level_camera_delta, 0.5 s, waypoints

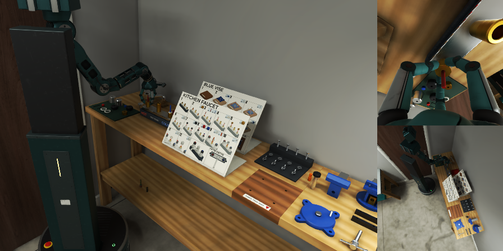R -214 698 1684, 0 100 1, -55 1 -84, 24, tips 0 -11 147, 18 10 151, -26 15 152. Base. Camera 791, 2 45 89, 100 -5 0

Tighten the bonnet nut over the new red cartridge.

R492499495499503500487t500499500i500500501m500500501 B500500500
